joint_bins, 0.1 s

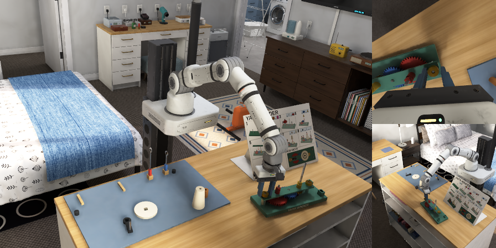R joints 2 57 69 0 54 19, 738 -26 939, 0 0 -100, -37 -93 0, 34. Torso joints 594. Base. Camera 1436 -959 1811, -71 52 -47, 56 83 8

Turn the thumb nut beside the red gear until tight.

128 128 128 128 128 128 0 128 128 128 128
